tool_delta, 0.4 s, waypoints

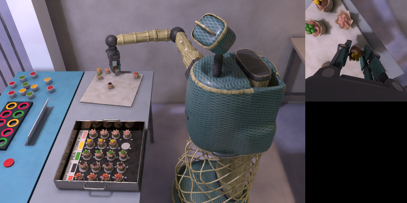R -340 1185 1775, -1 100 -1, 89 1 45, 36. Base. Camera 1261, -3 65 76, 100 5 0

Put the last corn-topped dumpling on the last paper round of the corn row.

R432479450500500495499 B500500500
